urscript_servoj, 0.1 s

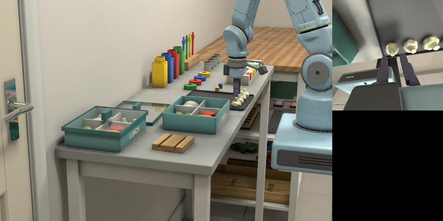R joints 18 20 -7 142 2 21 -36, 342 -125 61, 0 0 -100, -2 -100 0, 25. Torso joints 521. Base. Camera 54 1686 516, 27 -92 -28, -96 -28 0
servoj([0.3141, 0.3524, -0.1214, 2.4834, 0.0423, 0.3655, -0.6330])
rq_move(166)
set_torso([0.521])
set_base([0.000, 0.000, 0.0000])

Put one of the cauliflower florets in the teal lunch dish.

servoj([0.3461, 0.3965, -0.0936, 2.4870, 0.0796, 0.3138, -0.6421])
